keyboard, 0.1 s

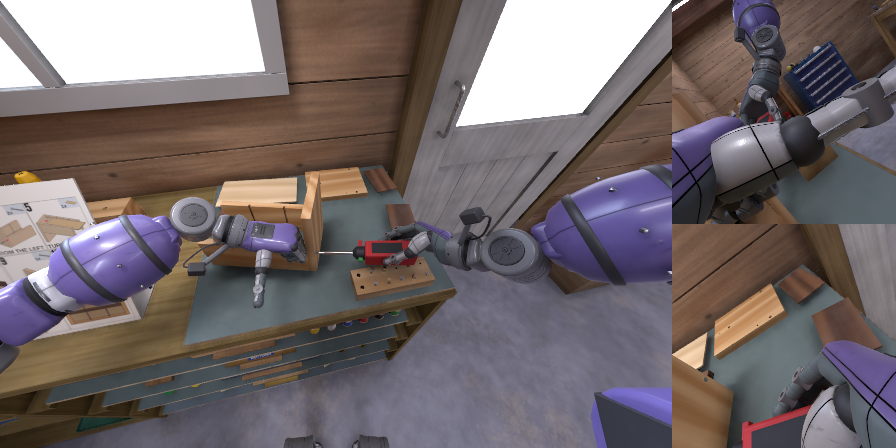R 104 395 280, -87 50 2, 24 37 90, 32, tips -6 21 121, 21 64 124, 5 73 124, -12 79 122. L -75 431 260, 42 91 3, -91 42 0, 6, tips 123 -19 41, 21 -42 63, 6 -38 62, -11 -38 56. Base. Head 0 49. Camera 501, 0 75 66, 100 0 0

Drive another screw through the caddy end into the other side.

R> x15
